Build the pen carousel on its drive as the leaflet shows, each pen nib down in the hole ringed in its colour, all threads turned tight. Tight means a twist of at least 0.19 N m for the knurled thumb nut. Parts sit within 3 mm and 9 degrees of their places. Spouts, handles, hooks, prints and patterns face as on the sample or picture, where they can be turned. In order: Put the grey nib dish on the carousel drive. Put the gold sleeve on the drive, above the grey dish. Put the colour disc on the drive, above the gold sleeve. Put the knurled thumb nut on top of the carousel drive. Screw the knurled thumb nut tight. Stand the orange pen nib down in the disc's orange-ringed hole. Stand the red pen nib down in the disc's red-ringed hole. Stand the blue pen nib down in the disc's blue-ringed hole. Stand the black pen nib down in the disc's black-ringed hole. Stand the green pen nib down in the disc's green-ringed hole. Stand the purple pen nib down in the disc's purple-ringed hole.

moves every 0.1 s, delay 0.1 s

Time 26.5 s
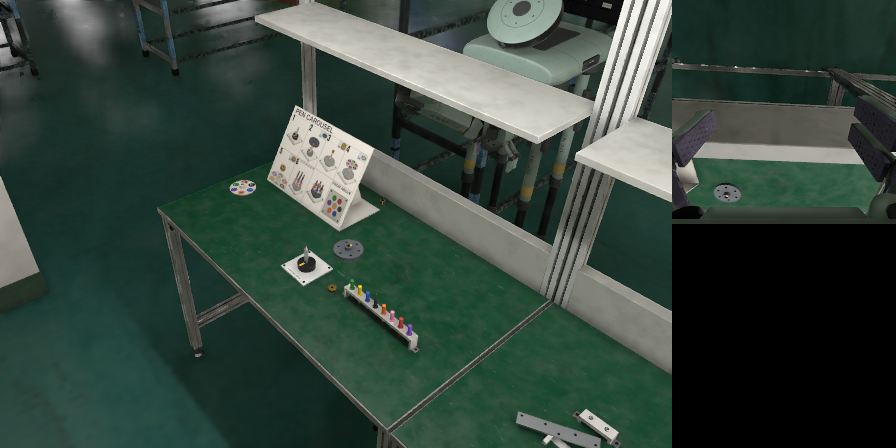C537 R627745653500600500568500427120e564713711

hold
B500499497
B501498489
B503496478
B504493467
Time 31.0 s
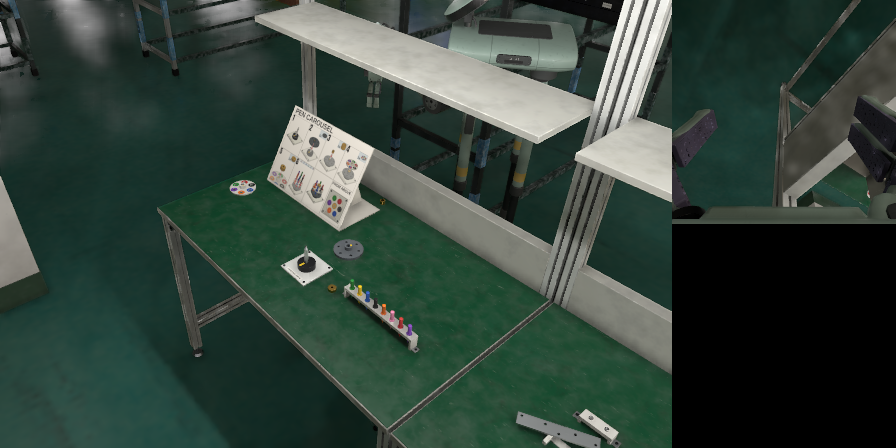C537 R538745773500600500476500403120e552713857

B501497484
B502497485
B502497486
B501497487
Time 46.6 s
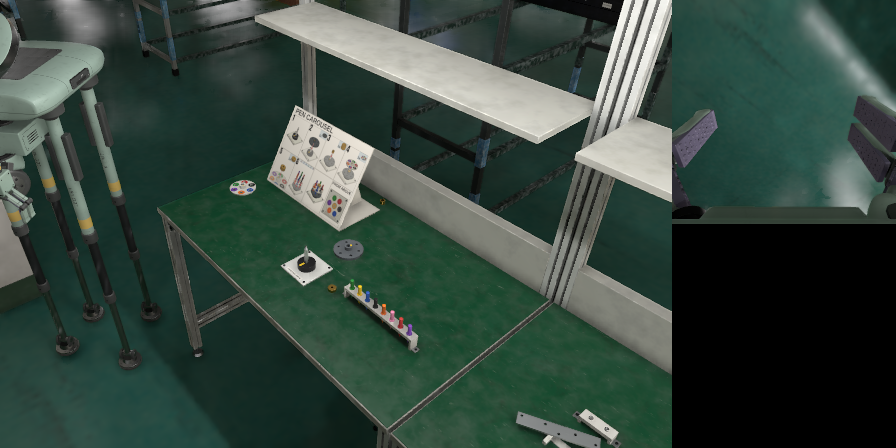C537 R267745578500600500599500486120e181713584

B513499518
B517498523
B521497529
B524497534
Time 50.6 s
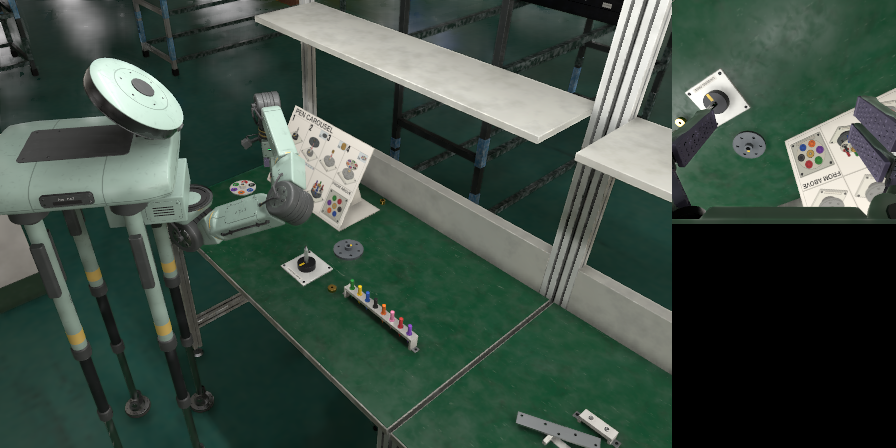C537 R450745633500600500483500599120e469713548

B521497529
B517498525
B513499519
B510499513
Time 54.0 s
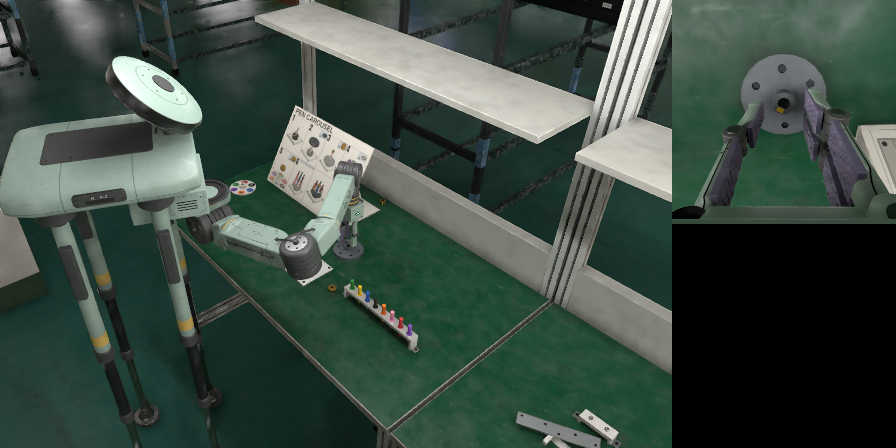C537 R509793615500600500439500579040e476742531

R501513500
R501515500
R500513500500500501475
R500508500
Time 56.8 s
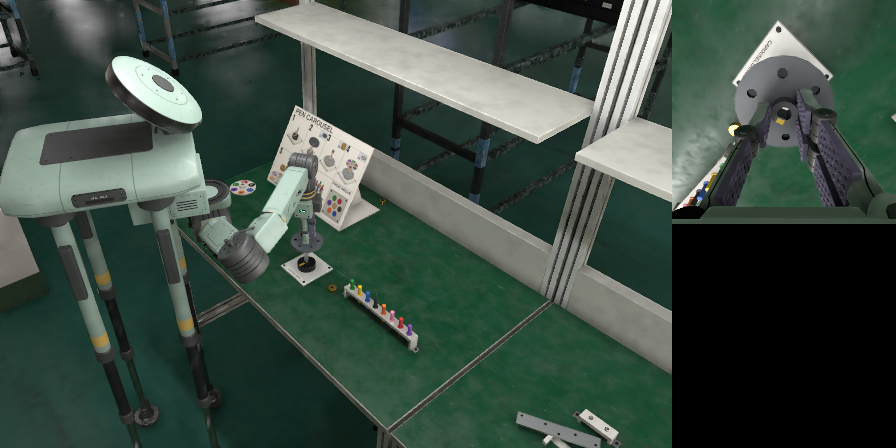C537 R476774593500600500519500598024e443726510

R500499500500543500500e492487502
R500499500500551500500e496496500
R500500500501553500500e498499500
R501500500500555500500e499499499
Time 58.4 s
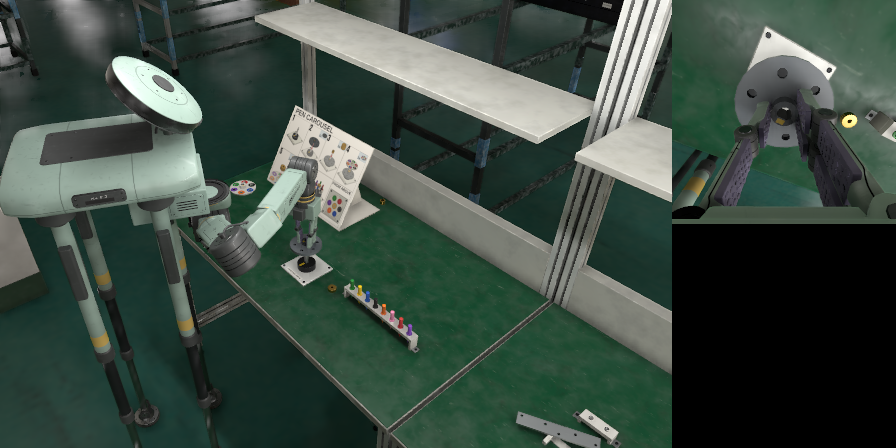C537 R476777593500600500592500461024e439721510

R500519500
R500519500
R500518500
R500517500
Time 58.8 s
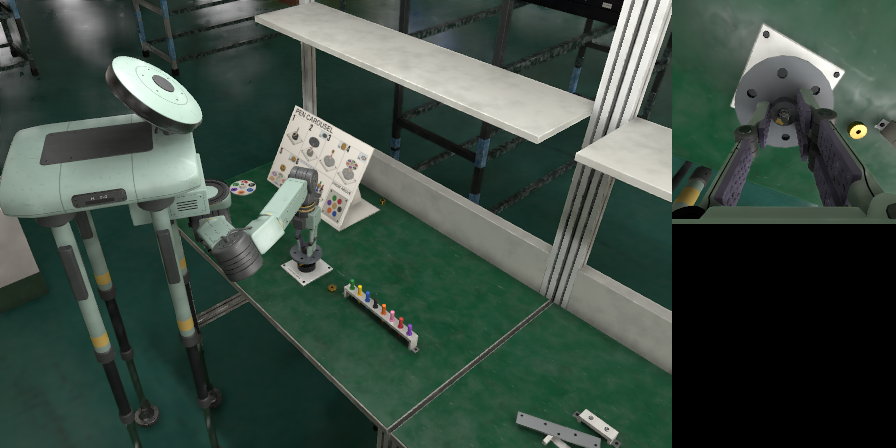C537 R476785593500600500592500461024e440724510

R500515500
R500512500
R500506500
hold
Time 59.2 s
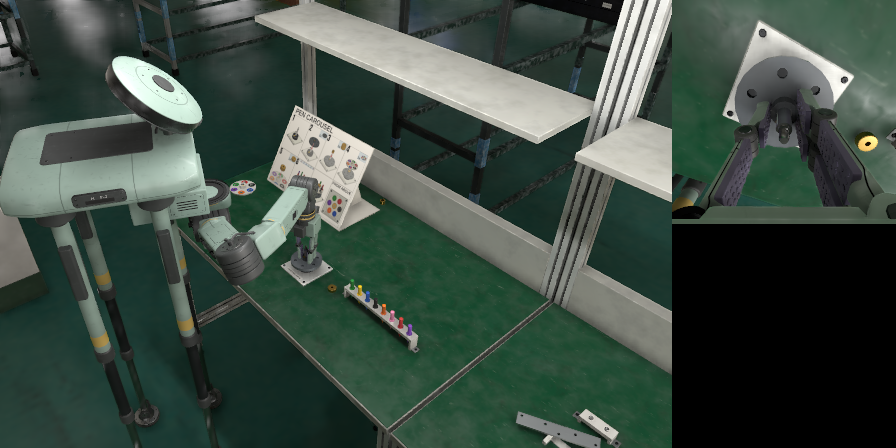C537 R476792593500600500592500461024e442727509

hold
R500500500500501500512
hold
R500500500500500500500
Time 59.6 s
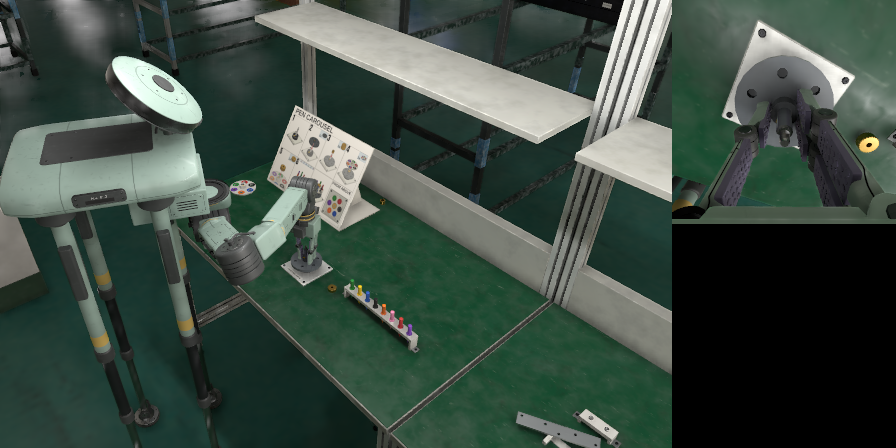C537 R476792593500600500592500461025e442727509

hold
hold
hold
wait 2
R500488500
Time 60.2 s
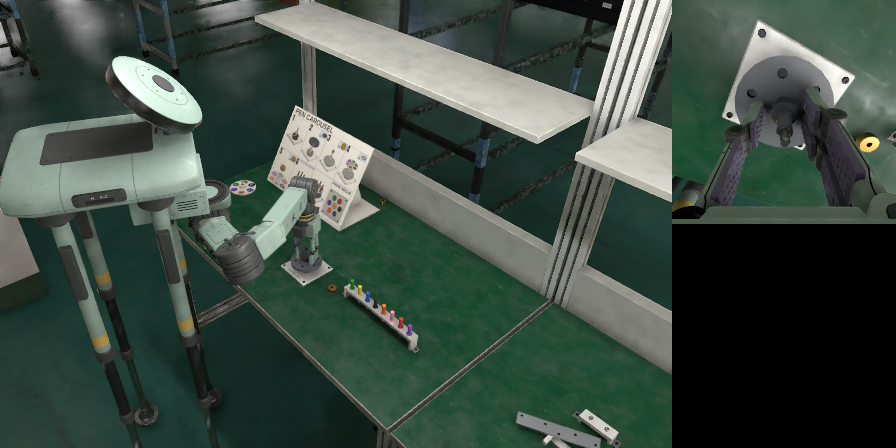C537 R476792593500600500592500461036e442727509

R500475500
R500461500
R502455501500499500500
R508462505501497501500
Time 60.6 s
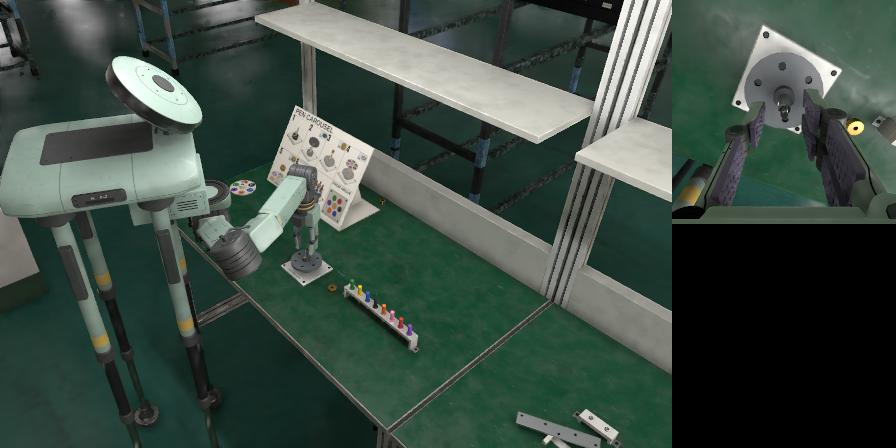C537 R476780593501600500592500461036e440723510

R515474510502494501493
R525486517502491501500
R534495523503489501500
R541502527504488500500
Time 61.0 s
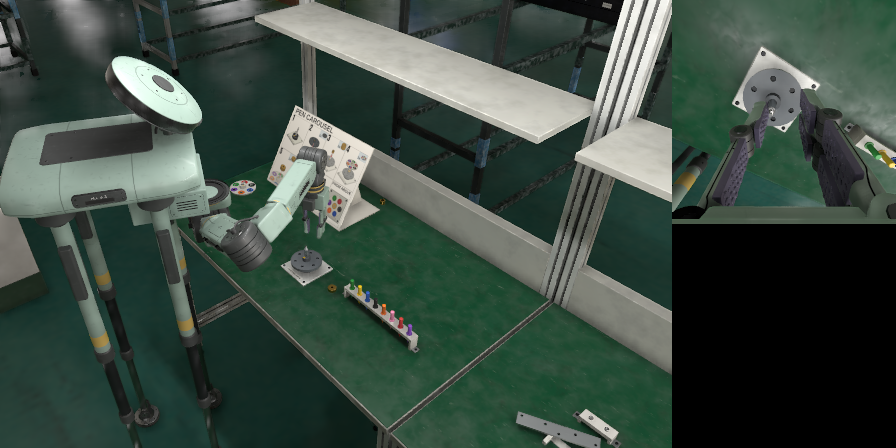C537 R484770599499600503596502471029e445720514

R543506529504487499500
R543508530504488499500
R545510531504488499500
R545512531504488499500
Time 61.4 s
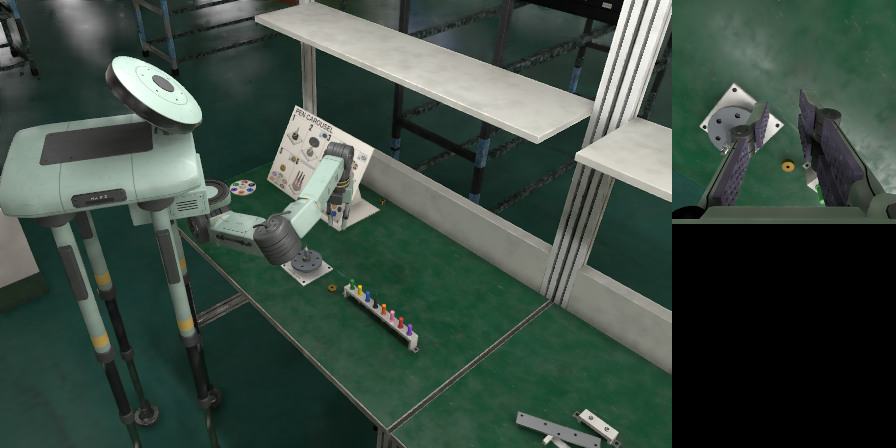C537 R503772611497600509599504489029e463724524

R543513530504488498500
R543513531504488498500
R543513531504488498500
R543514533505488498500
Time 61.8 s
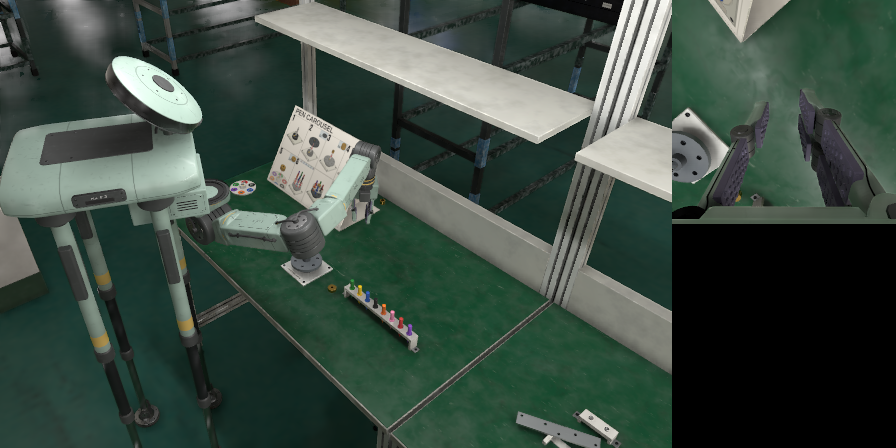C537 R522777625496599514600503508029e478730537

R542514534505489498500
R541515535504488497500
R538514536504488497500
R535514540505489497500
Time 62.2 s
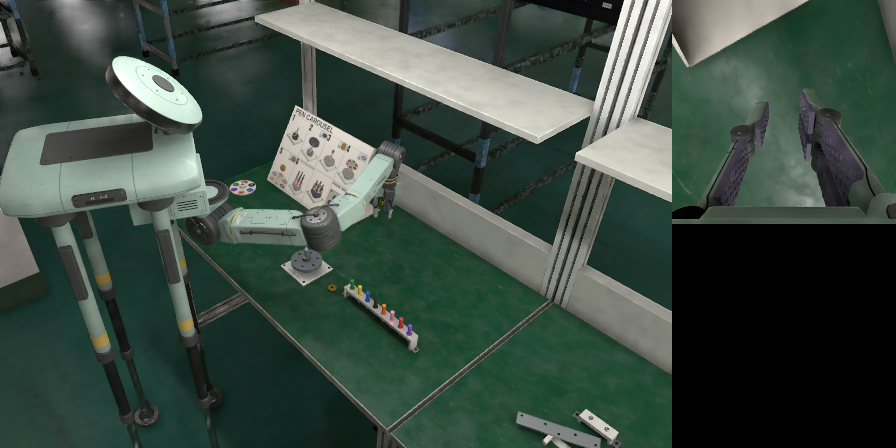C537 R539783639495598519597500526029e489737554

R531514544505489497500
R521514548504488497500
R509513551505488496500
R496512549505489496500
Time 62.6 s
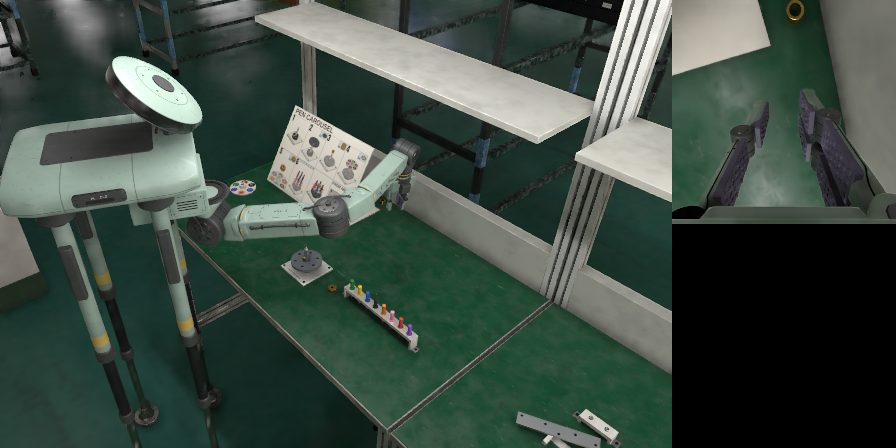C537 R550789659493597524591496542029e496743574

R487511543505489497500
R486510531504491497500
R489508520503493497500
R494504510502496498500
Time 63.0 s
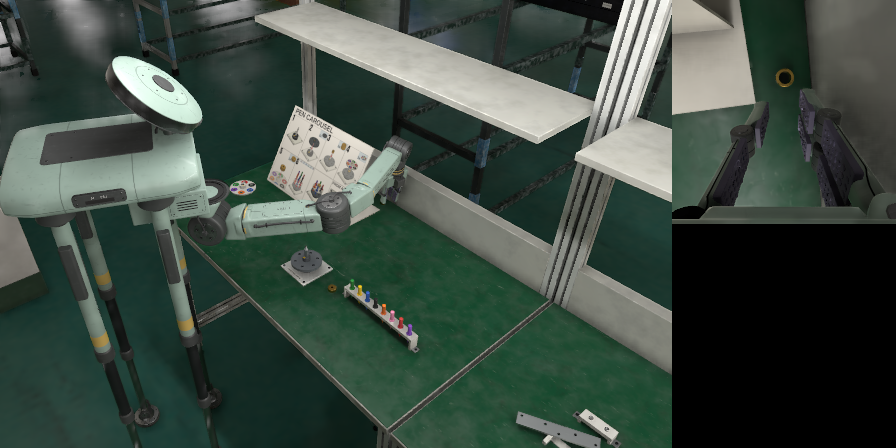C537 R546794675494595529583489555029e497747585

hold
R500500500
hold
R500500501
R498502504
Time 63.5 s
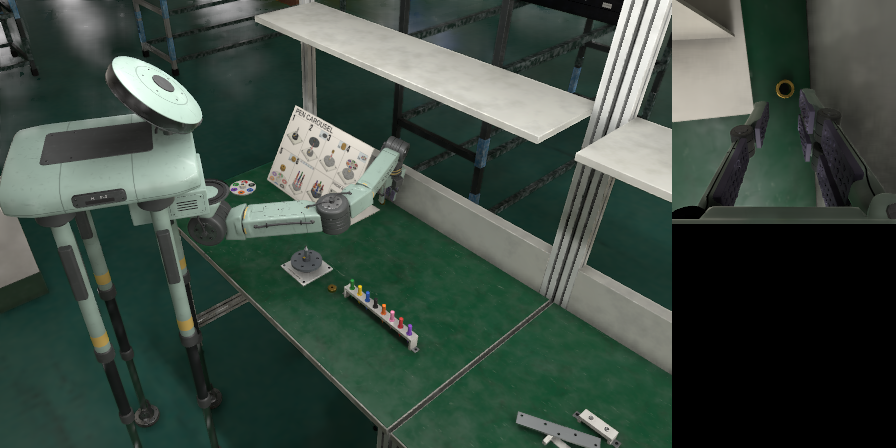C537 R545794677494595530582487557029e497747585

R497505507
R496509509
R496511509
R496511507
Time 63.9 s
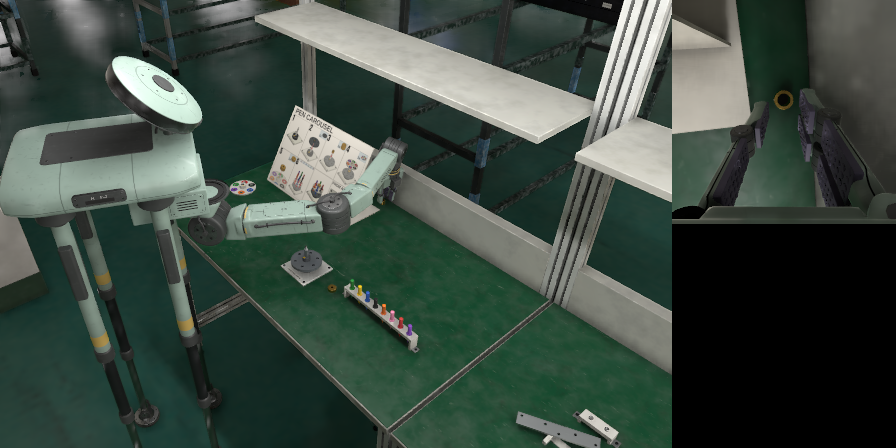C537 R543797680494595530582487556029e497748586

R497510505500500500485
R498506502
R499503501
R500501500
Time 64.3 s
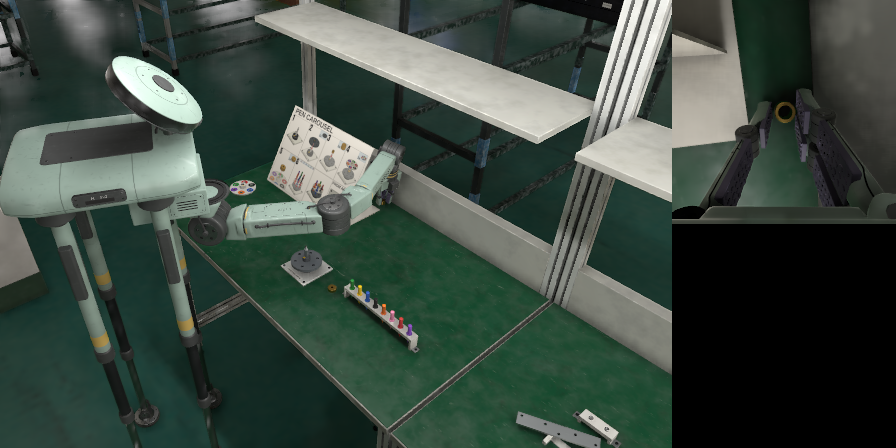C537 R542801682494595530582487556020e497750588

hold
hold
R500498499500500500494
R501494498
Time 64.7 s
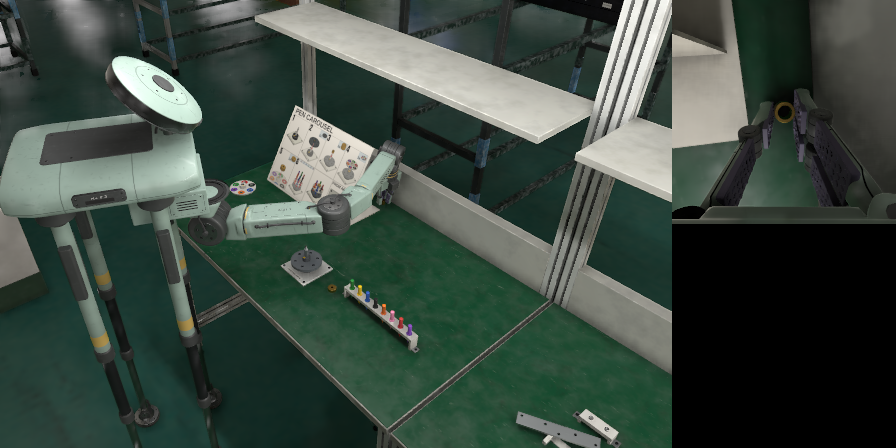C537 R542801682494595530582487556019e497750588

R502488494
R504486489500499500500
R507487486500496500500
R510487482499494500500
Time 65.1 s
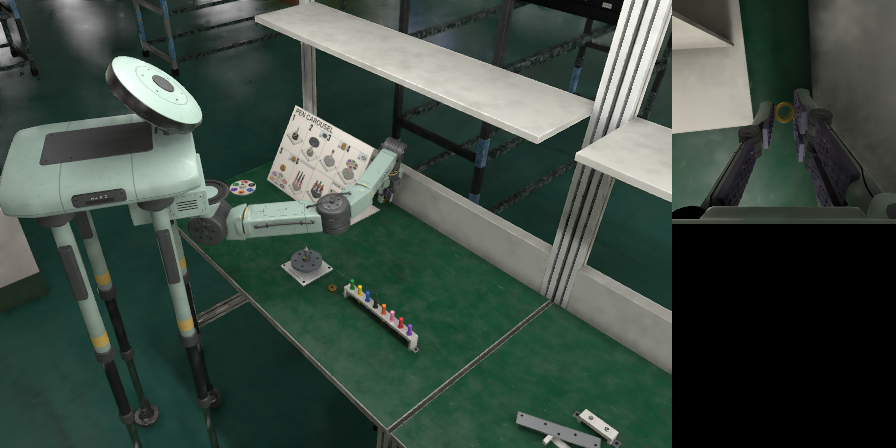C537 R543796678494595530581487558019e497748586

R514487473499492500500
R516488462499489500500
R511489453498488500500
R502490450498489499500
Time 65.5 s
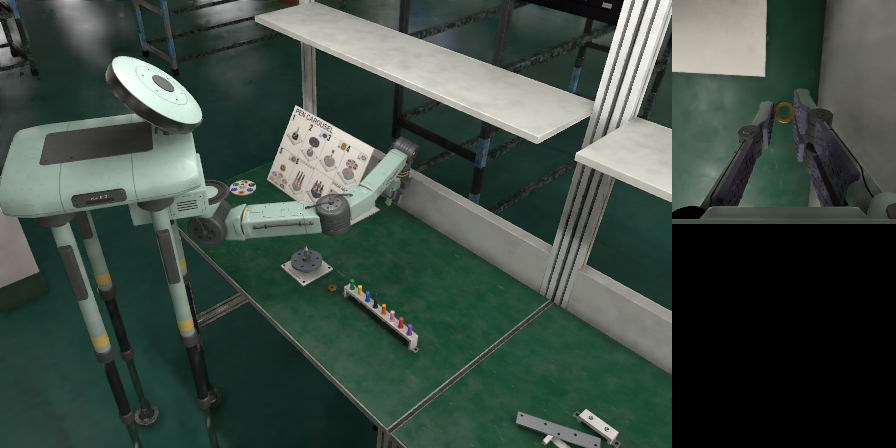C537 R550790662489596527570488570019e497746579

R489490451499489499500
R477491454499488500500
R469492458499488501500
R464492461499488501500
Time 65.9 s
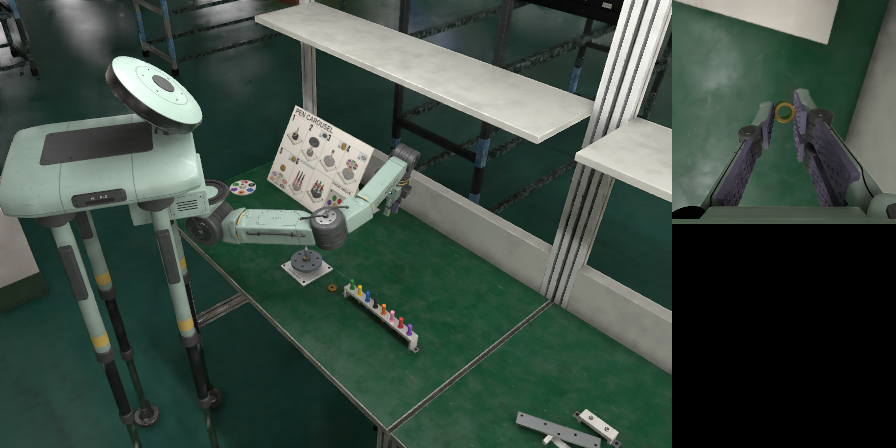C537 R543786644487596524559488580019e494745564

R461492464499488501500
R459493466499488501500
R458493467499488502500
R457492467499488502500
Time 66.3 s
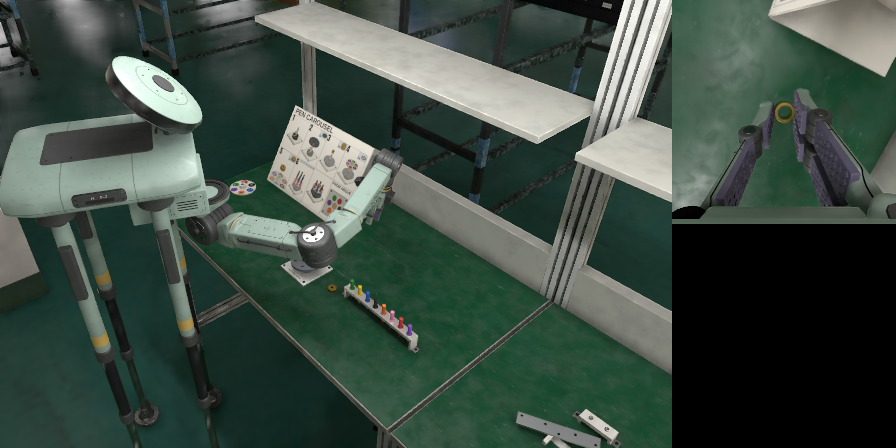C537 R526783628483596521543488589019e486745545

R456492468499489502500
R457492469500489501500e472488466
R457493470500488502500e470486467
R455493469500488502500e468485470
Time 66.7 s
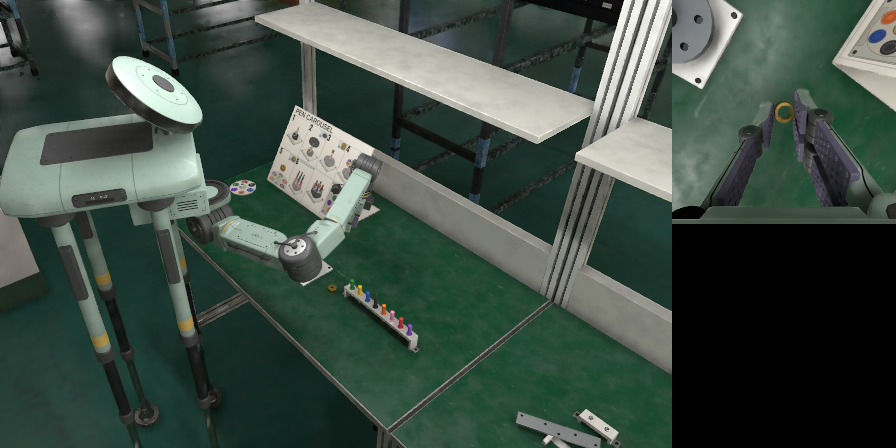C537 R507779614480596517528489595019e476743530

R455494469500488502500e465485471
R456493469500488502500e465489473
R458494471500488503500e464487476
R461496474501489503500e466491480
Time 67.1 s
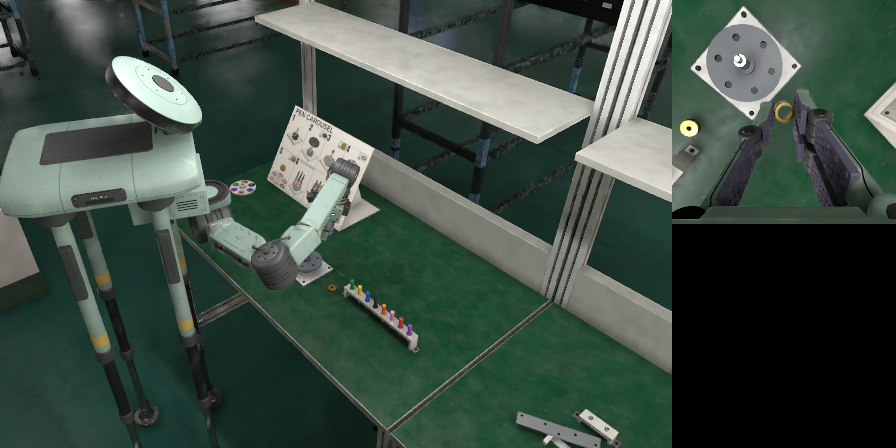C537 R488777600475596514510489599019e461738517

R470497480501490502500e474497485
R481498487500492502500e483495491
R490500494e491494496
R497500499500499501500e497497499
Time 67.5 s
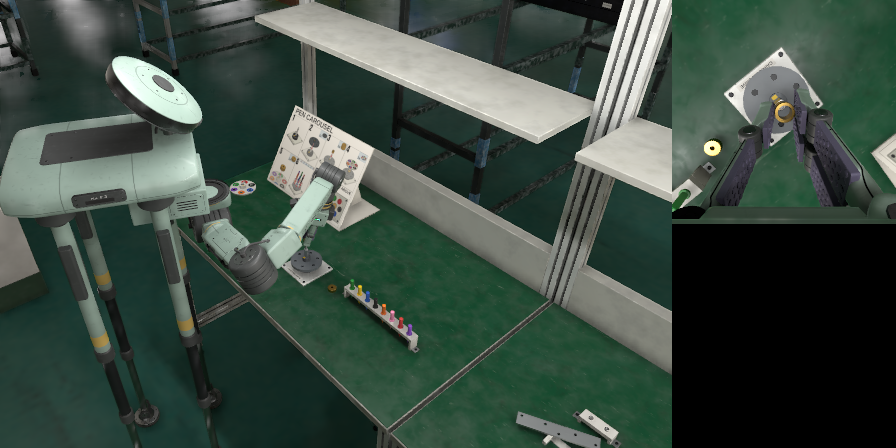C537 R477776592471595511497488599019e449735510

hold
hold
R501504500
R501508500
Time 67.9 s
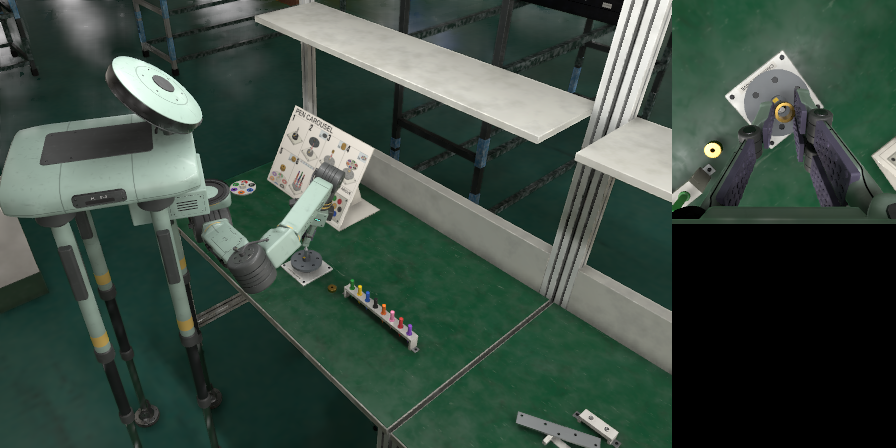C537 R477776592471595511497488599019e448734510

R500512500
R500513501
R500513500
R500513500
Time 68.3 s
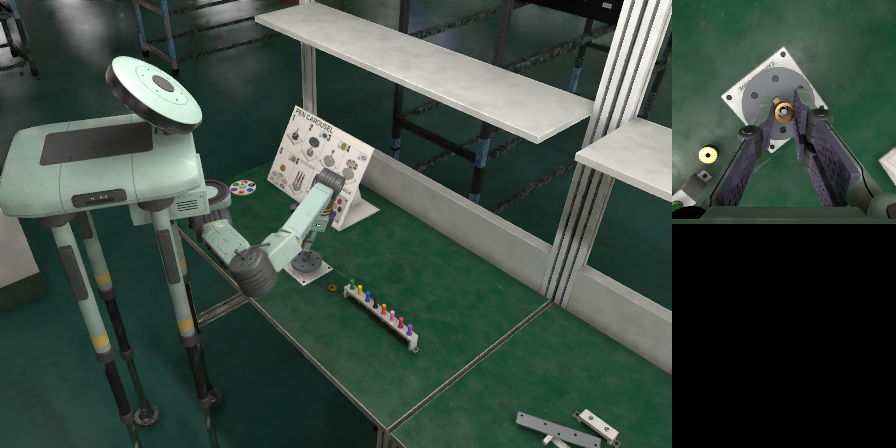C537 R477781593471595511497488599019e448737510

R500514500
R500513500
R500510500
R500509500
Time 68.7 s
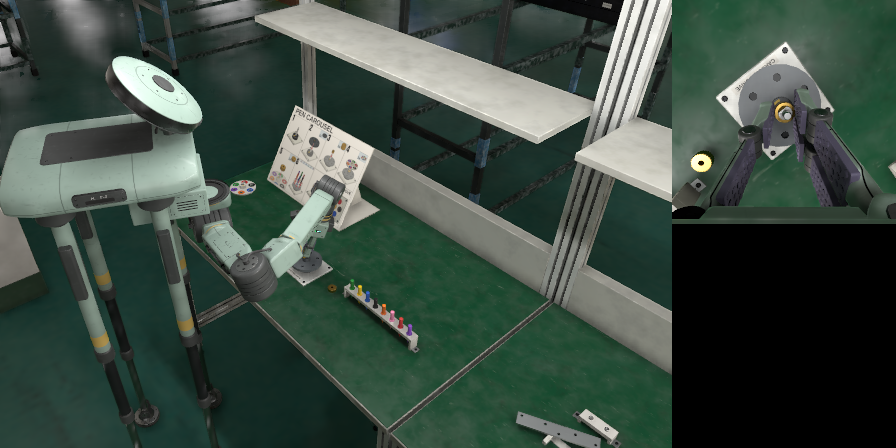C537 R477787592471595511497488599019e449740509

hold
hold
R500501500500500500512
hold
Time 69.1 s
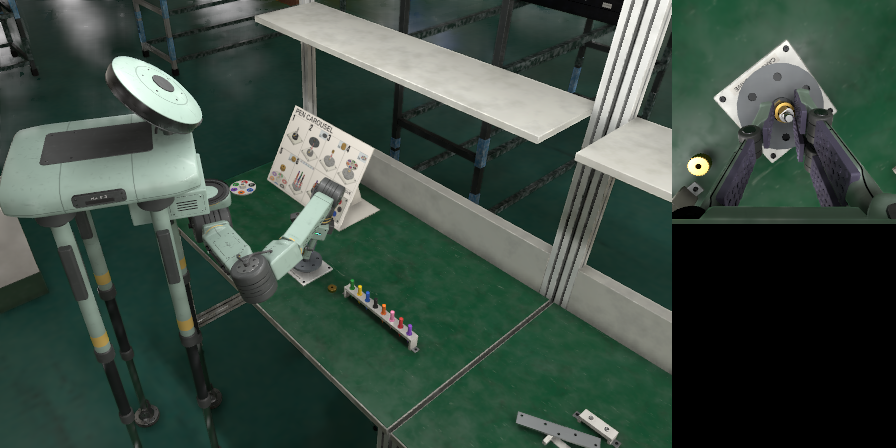C537 R477788592471595511497488599019e449741509

R500500500
hold
hold
hold
R500488500
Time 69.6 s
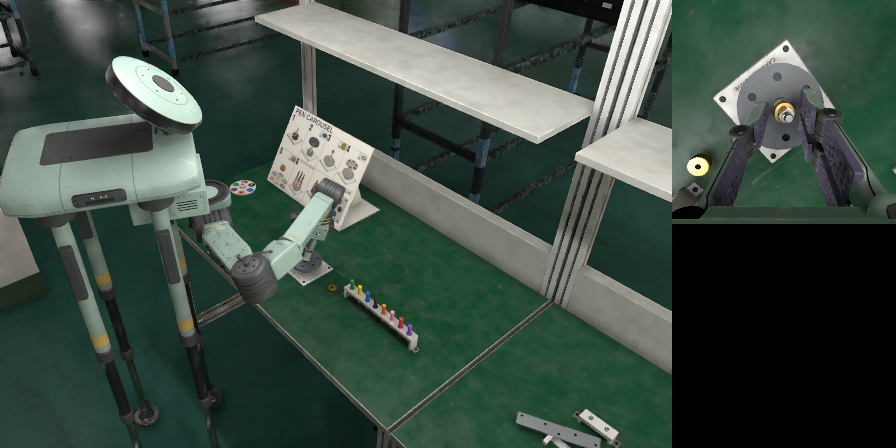C537 R477788592471595511497488599031e449741509

R500477500e498485502
R500472500
R499474502501499499500
R498481509501497499500
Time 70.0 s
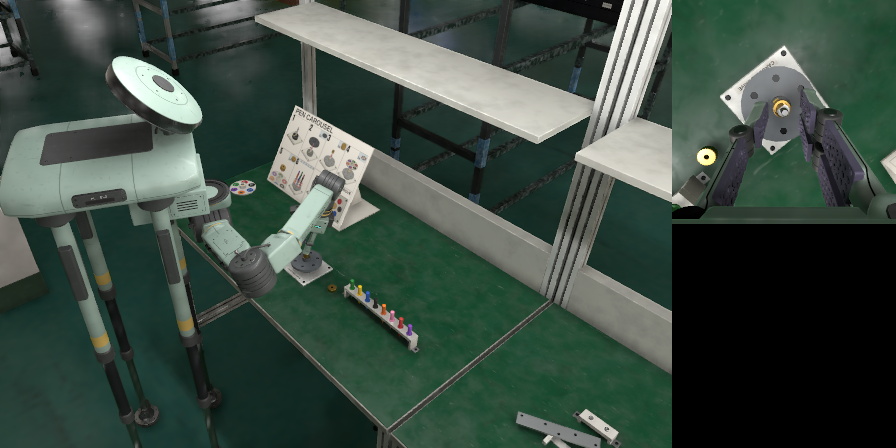C537 R477780592471595511497488599031e448736510

R496488517501495498509
R492494530501493497500
R489499541501491496500e527488520
R486502547501490496500e532486527
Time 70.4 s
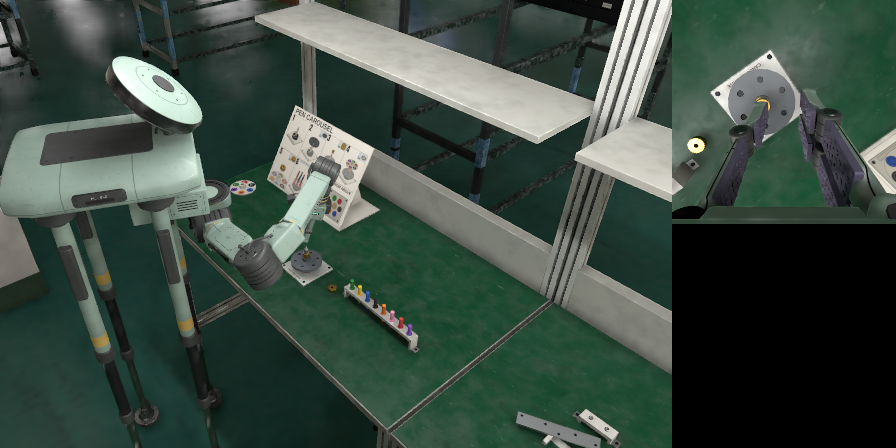C537 R475774600474596510490486599031e453733513

R482505550502490496500e534488532
R479507549502490497500e533488535
R477508549502490496500e532486540
R476508548502490496500e531489543
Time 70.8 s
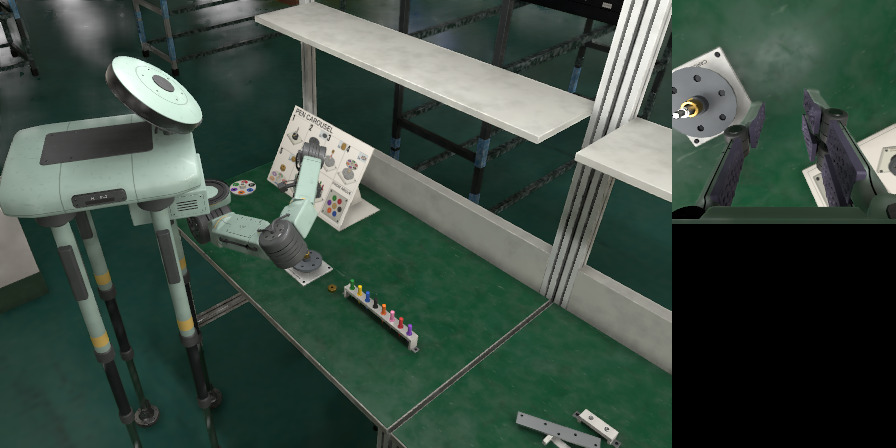C537 R467776621478597508474486596040e468726527

R474508547502490496500e536502549
R473509546501490496500e535504553
R473510545501490497500e531505558
R472510545501490497500e527507562
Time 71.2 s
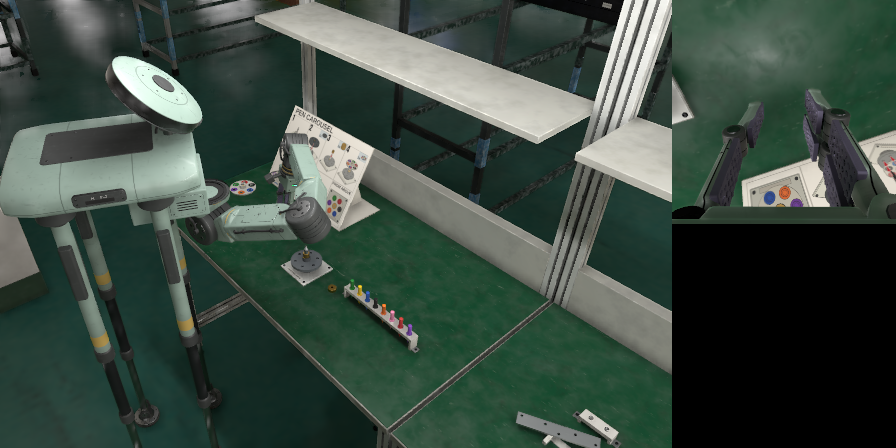C537 R456779642483598506459488590040e483724549

R471510545501490497500e519500563
R471509545501490496500e512496565
R470509546501490496500e510506570
R470510545501490497500e505510568
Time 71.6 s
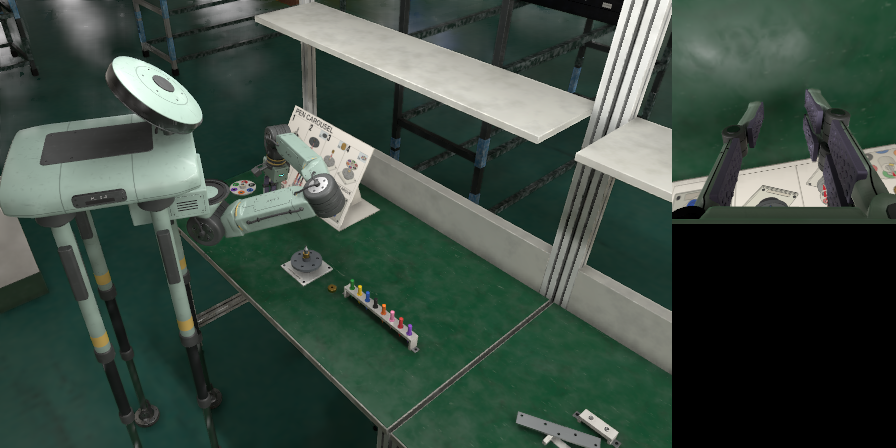C537 R443784661487599504444490583040e491724578

R471510545501490497500e496503565
R470510545501490496500
R470509544501490496500
R471509544500490497500
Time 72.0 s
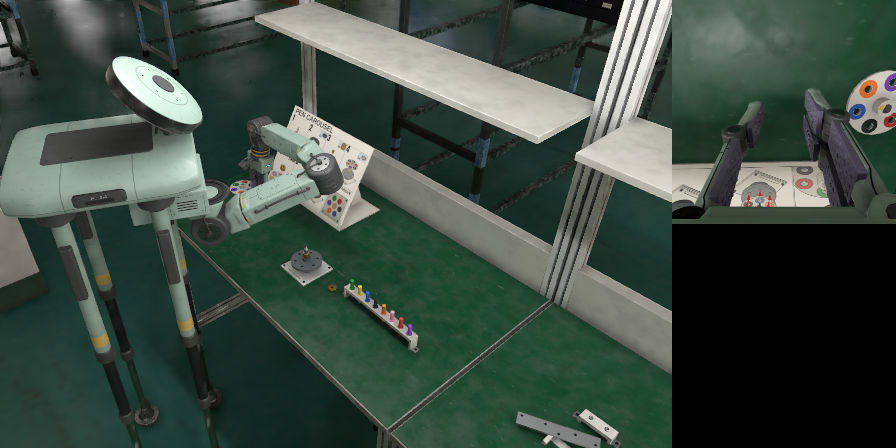C537 R430788681492600502432493573040e490726608

R471509544500490497500
R471509543500489497500
R474508539500490497500
R482507529500492497500
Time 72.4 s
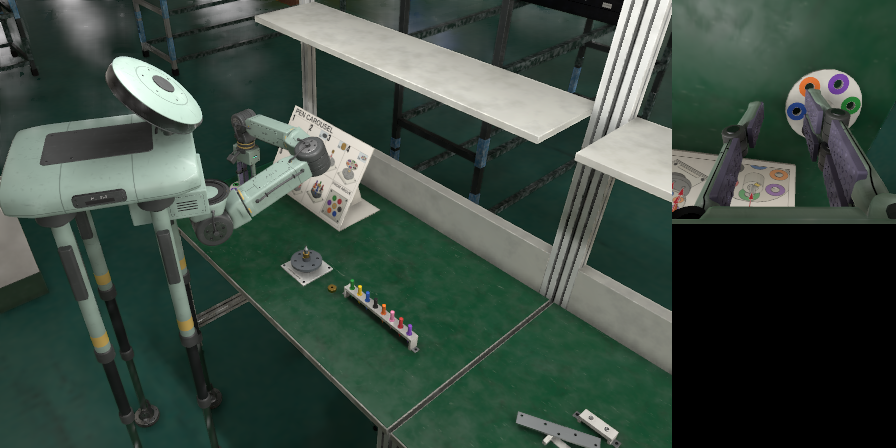C537 R417792700497600500421497561040e480727633

R488506519501493498500
R494503510501496499500
hold
R501500500
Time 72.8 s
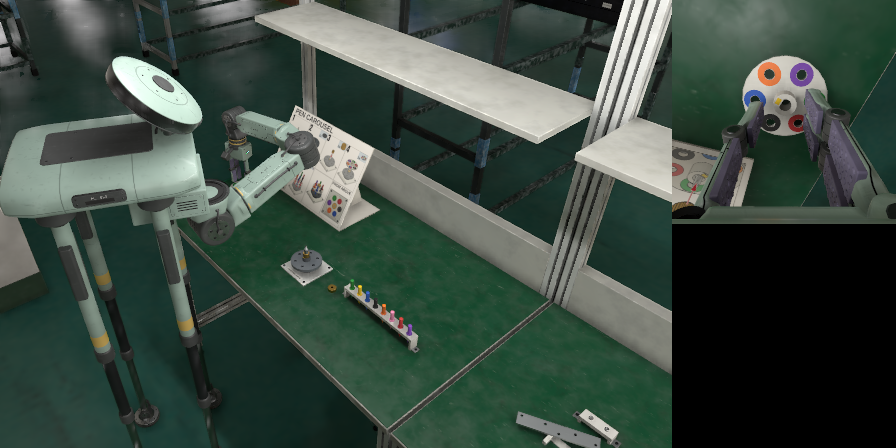C537 R411794709500600500415500553040e473728643

hold
R501501500
R500507500
R500513500
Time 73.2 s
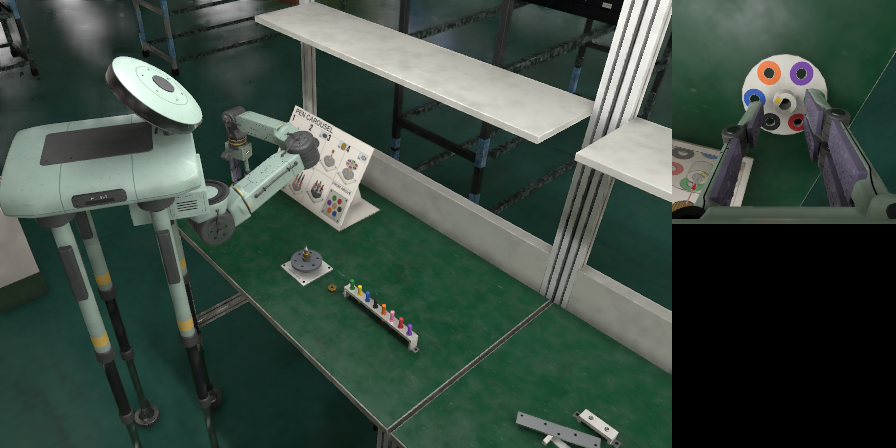C537 R411794709500600500415500553040e473728643

R500514500
R500512500500500500475
R500508500
hold
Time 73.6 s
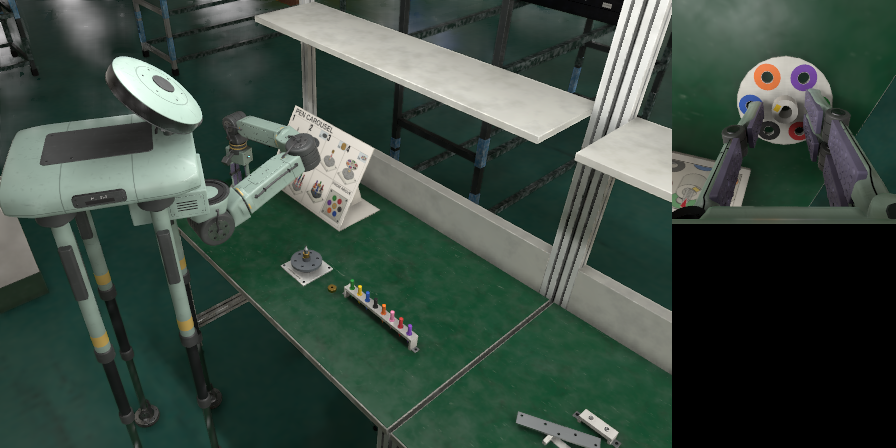C537 R411800709500600500415500553039e473731644

R500501500
hold
hold
R502494498500501500500
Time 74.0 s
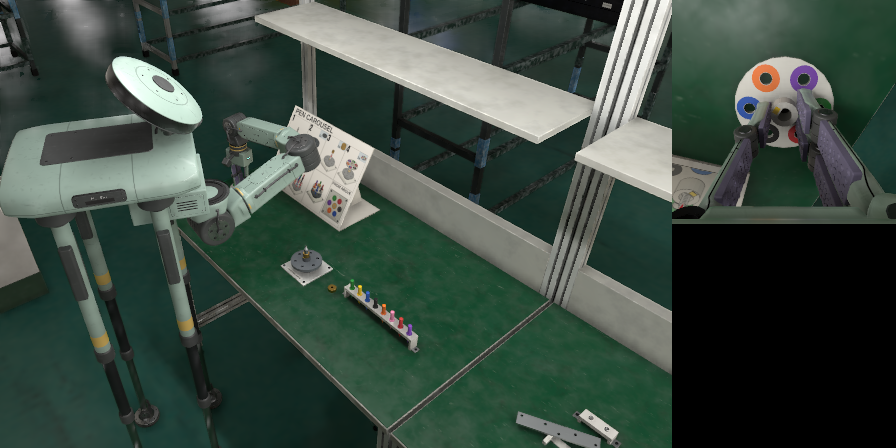C537 R411800709500600500415500553024e473731644

R504488494500503500500
R510485485500507500500
R516485476500511500500
R522487467500513500500
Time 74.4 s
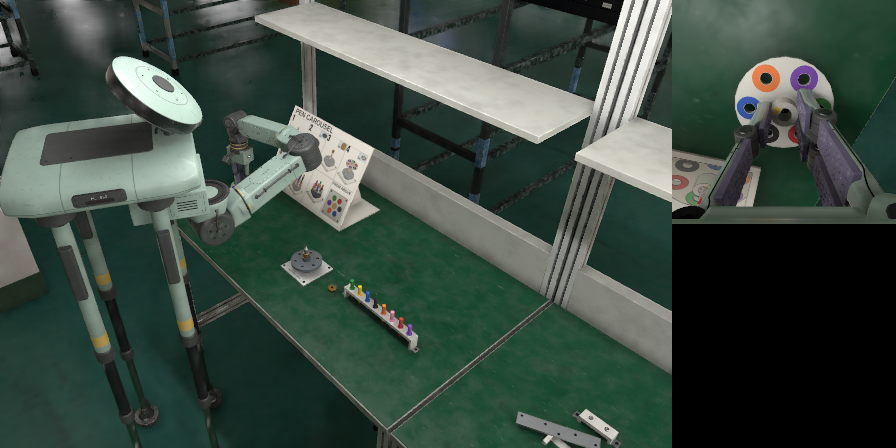C537 R413796706500600500418500558024e475729640

R526487461499514500500e525502461
R528487458499514500500e525506457
R528488458499514500500
R528488457499514500500
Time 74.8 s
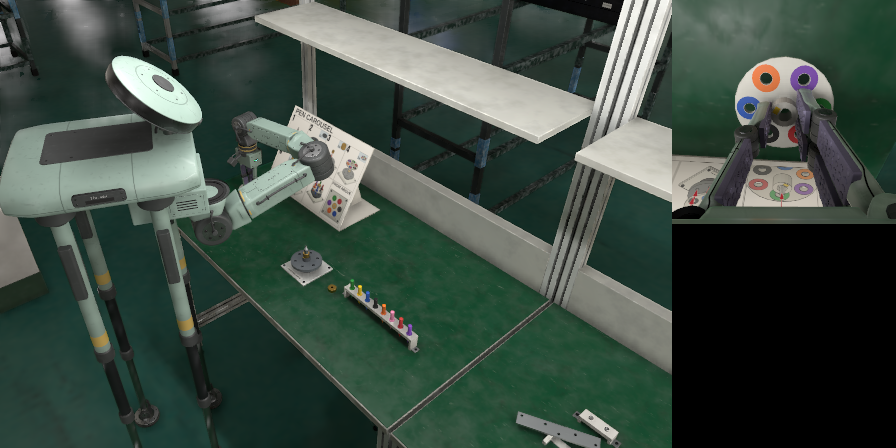C537 R424790690500600501432499573023e486727623

R528488457499514500500
R528488458499514500500
R528488457499514500500
R528488457499513500500
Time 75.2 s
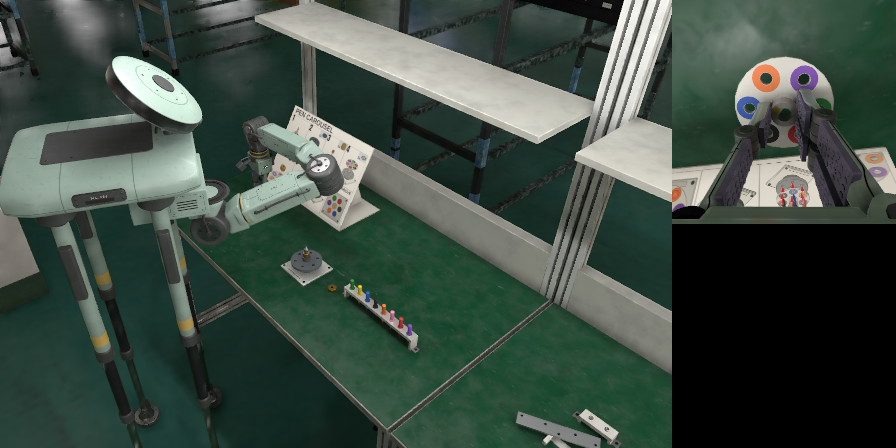C537 R436785671500600501449499586023e491725599

R527489458499513500500
R528489457499514500500
R528488457499514500500
R527488456499514500500
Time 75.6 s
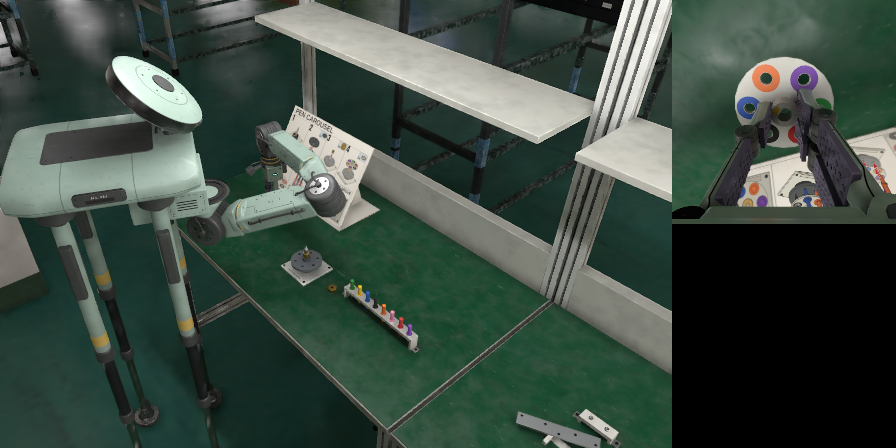C537 R448780652500600501468499595023e491726573

R526489457499514500500e478499440
R526490456499514500500e473499441
R526490455499514500500e472506445
R523492455499514500500e471511451
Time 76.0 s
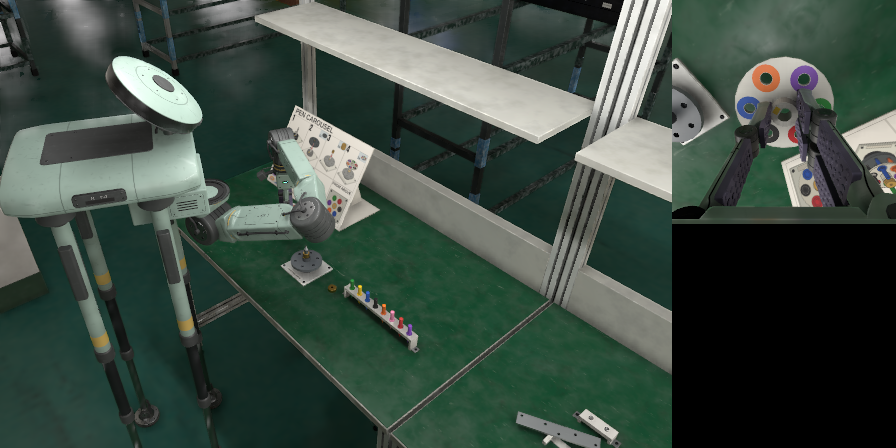C537 R460775633500600501489499599023e482727546

R522493455499514500500e468511453
R520495454500513500500e459504454
R519498453499514500500e449491456
R516502455499514500500e451495463
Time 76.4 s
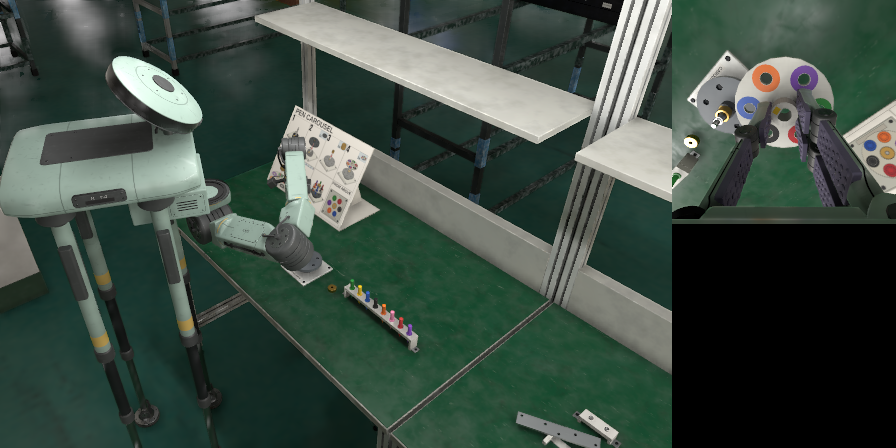C537 R469772613500600501509499600023e467731524

R513504458499513500500e460507470
R509507467500511500500e469510478
R506508478500509500500e475501486
R503506490499505500500e486495494
